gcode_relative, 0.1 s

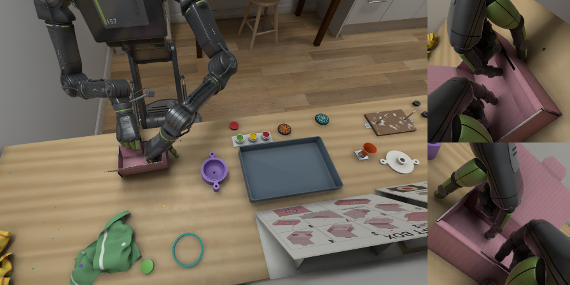R 473 -14 25, 18 1 -98, 98 10 18, 16, tips 16 26 124, 15 69 124, 6 44 70, -10 40 62, -21 39 56. L 530 65 18, 14 6 -99, -6 100 5, 63, tips 15 9 124, 16 -96 126, 6 -43 74, -10 -40 66, -22 -39 60. Base. Camera 920 207 749, -51 7 -86, 14 99 0

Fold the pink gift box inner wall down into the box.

T1 G91 G1 X-0.4 Y0.1 Z-1.7 A-0.3 B1.6 C-0.2 S11.6
T2 G91 G1 X0.0 Y0.0 Z0.0 A0.0 B0.0 C0.0 S61.0
T2 M100 (little) -1.0 -0.1 0.1
